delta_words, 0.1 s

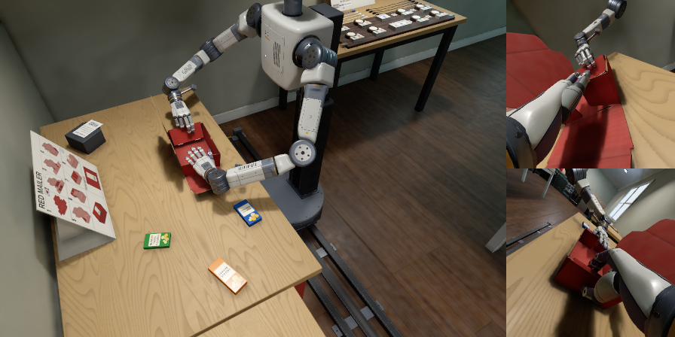R -312 986 1245, 15 93 -33, 40 -36 -84, 30, tips 15 28 124, 24 73 125, 6 73 125, -10 40 66, -21 39 60. L -214 1027 1023, -20 85 48, 50 51 -70, 30, tips 56 -104 75, 27 -143 97, 4 -154 102, -18 -145 97, -40 -124 84. Base. Camera 1041, -1 71 71, 100 1 0

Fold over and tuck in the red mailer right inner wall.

R left 1 down 1 tipaway 0 close 24t502519494i499491498m500491497r500500497l501500498 L down 4 tipright 1 open 1t499500501i500500500m500500500r500501500l501501501 B500500500
